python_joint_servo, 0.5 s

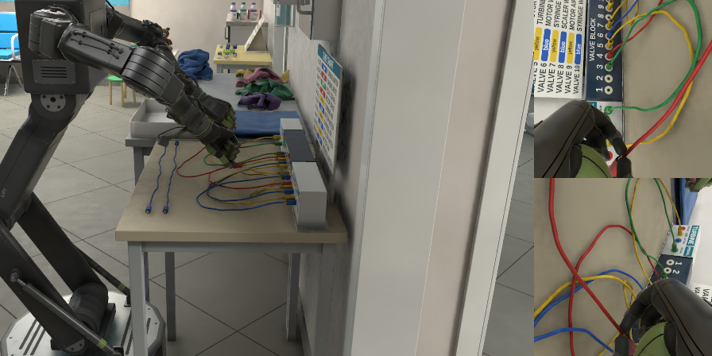R joints 81 40 -118 115 13 -48 21, 477 -119 58, 62 -31 -72, 24 95 -20, 0, tips 17 36 107, 19 54 108, 7 44 65, -10 42 58, -22 41 53. L joints 58 65 -98 120 -9 -45 41, 465 255 58, 54 36 -76, -63 77 -9, 0, tips 17 -36 106, 19 -54 108, 6 -44 67, -10 -42 60, -22 -41 55. Torso joints 464. Base. Camera 465 -1667 597, 6 94 -34, 100 -6 3
right.servo_j([1.405, 0.701, -2.067, 2.010, 0.224, -0.831, 0.361])
right.gripper.move(0.000)
right.move_thumb(0.017, 0.036, 0.107)
right.move_index(0.019, 0.054, 0.108)
right.move_middle(0.007, 0.044, 0.065)
right.move_ring(-0.010, 0.042, 0.058)
right.move_little(-0.022, 0.041, 0.053)
left.servo_j([1.004, 1.139, -1.718, 2.094, -0.161, -0.789, 0.721])
left.gripper.move(0.000)
left.move_thumb(0.017, -0.036, 0.106)
left.move_index(0.019, -0.054, 0.108)
left.move_middle(0.006, -0.044, 0.067)
left.move_ring(-0.010, -0.042, 0.060)
left.move_little(-0.022, -0.041, 0.055)
torso.move(0.464)
base.move(0.000, 0.000, 0.000)

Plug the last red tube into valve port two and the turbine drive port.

right.servo_j([1.519, 0.359, -2.080, 1.722, 0.526, -0.660, 0.212])
right.move_thumb(0.018, 0.042, 0.104)
right.move_index(0.019, 0.050, 0.106)
right.move_middle(0.007, 0.045, 0.064)
right.move_ring(-0.011, 0.043, 0.057)
right.move_little(-0.022, 0.042, 0.052)
left.servo_j([1.231, 1.173, -1.833, 1.790, -0.026, -0.111, 0.551])
left.move_thumb(0.018, -0.041, 0.104)
left.move_index(0.020, -0.050, 0.106)
left.move_middle(0.006, -0.045, 0.063)
left.move_ring(-0.010, -0.043, 0.057)
left.move_little(-0.021, -0.042, 0.052)
torso.move(0.463)
